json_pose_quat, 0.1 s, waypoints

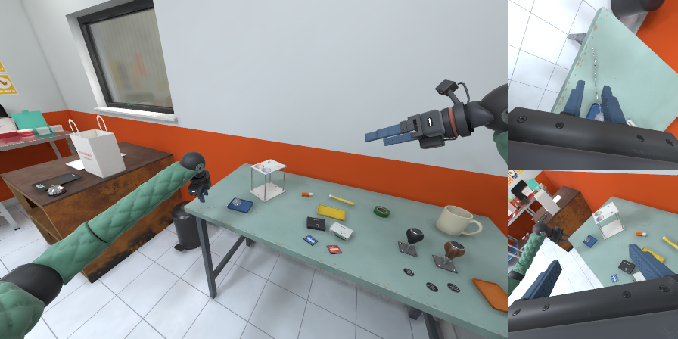R 499 -488 1226, 79 37 -48, 27 -92 -27, 110. L 873 -15 893, 31 -9 -95, 83 -46 32, 29. Camera 148 -31 1369, 86 -26 -44, -29 -96 0
{"right": {"position": [0.499, -0.488, 1.226], "rotation": [0.187, -0.858, -0.057, -0.476], "gripper": 0.110}, "left": {"position": [0.873, -0.015, 0.893], "rotation": [0.121, 0.847, 0.506, 0.111], "gripper": 0.029}}

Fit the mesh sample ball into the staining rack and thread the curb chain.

{"right": {"position": [0.499, -0.487, 1.226], "rotation": [0.186, -0.858, -0.057, -0.476]}, "left": {"position": [0.877, -0.018, 0.884], "rotation": [0.104, 0.850, 0.508, 0.097]}}
